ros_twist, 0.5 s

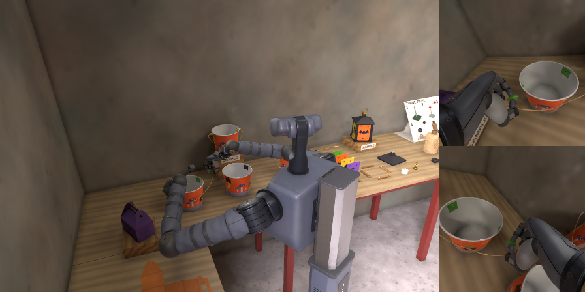R 673 -80 169, 10 21 -97, 99 11 13, 1, tips 18 35 106, 19 56 108, 6 45 63, -10 43 55, -22 42 51. L 643 163 170, 19 -38 -91, -98 -17 -13, 1, tips 18 -34 107, 19 -55 109, 7 -45 63, -10 -43 56, -22 -42 51. Base. Camera -526 875 1063, 68 -59 -43, -68 -73 -7

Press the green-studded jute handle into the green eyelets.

right_twist: {linear: {x: 0.098, y: 0.021, z: -0.044}, angular: {x: -0.03, y: 0.06, z: -0.03}}
right_gripper: {position: 0.000}
right_thumb: {thumb_x: 0.000, thumb_y: 0.000, thumb_z: 0.000}
right_index: {index_x: 0.000, index_y: 0.000, index_z: 0.000}
right_middle: {middle_x: 0.000, middle_y: 0.000, middle_z: 0.000}
right_ring: {ring_x: 0.000, ring_y: 0.000, ring_z: 0.000}
right_little: {little_x: 0.000, little_y: 0.000, little_z: 0.000}
left_twist: {linear: {x: 0.102, y: 0.006, z: -0.043}, angular: {x: -0.02, y: 0.06, z: 0.08}}
left_gripper: {position: 0.000}
left_thumb: {thumb_x: 0.000, thumb_y: 0.000, thumb_z: 0.000}
left_index: {index_x: 0.000, index_y: 0.000, index_z: 0.000}
left_middle: {middle_x: 0.000, middle_y: 0.000, middle_z: 0.000}
left_ring: {ring_x: 0.000, ring_y: 0.000, ring_z: 0.000}
left_little: {little_x: 0.000, little_y: 0.000, little_z: 0.000}
cmd_vel: {linear: {x: 0.000, y: 0.000}, angular: {z: 0.000}}
